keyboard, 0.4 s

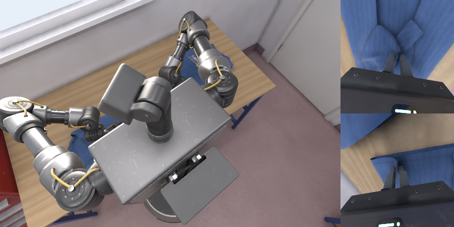R -18 997 588, -22 91 35, 47 41 -78, 12. L -352 982 290, -9 99 14, 44 17 -88, 16. Base. Camera 1021, -2 91 41, 100 2 0

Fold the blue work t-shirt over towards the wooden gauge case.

R> d1 r3 s1 z11 L> r2 s1 z7
